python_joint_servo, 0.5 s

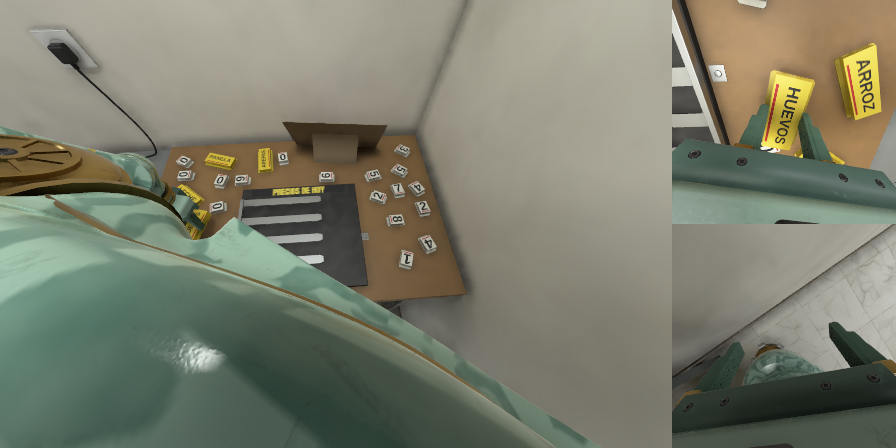R joints -27 5 -10 71 134 58 93, 54 -313 562, -3 -39 -92, -96 -23 13, 110. L joints 58 109 -114 118 76 -39 50, 127 522 860, 0 0 -100, -36 93 0, 39. Torso joints 397. Base. Head 32 63. Camera 99 33 1413, 39 24 -89, 53 -85 0
right.servo_j([-0.475, 0.094, -0.178, 1.231, 2.332, 1.014, 1.630])
right.gripper.move(0.110)
left.servo_j([1.012, 1.909, -1.989, 2.064, 1.328, -0.684, 0.873])
left.gripper.move(0.039)
torso.move(0.397)
base.move(0.000, 0.000, 0.000)
head.move(0.557, 1.099)

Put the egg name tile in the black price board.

left.servo_j([1.029, 1.607, -1.800, 2.202, 1.292, -1.057, 0.990])
left.gripper.move(0.029)
